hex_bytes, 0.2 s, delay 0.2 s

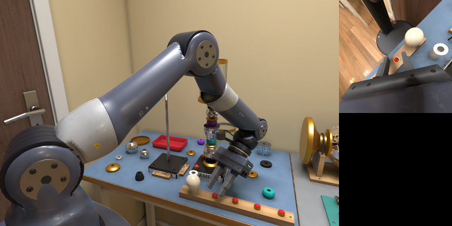R 125 408 543, -59 71 -38, -54 1 84, 36. Base. Camera 458, -1 29 96, 100 4 0

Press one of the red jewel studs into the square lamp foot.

800800800800800800ACF800800800
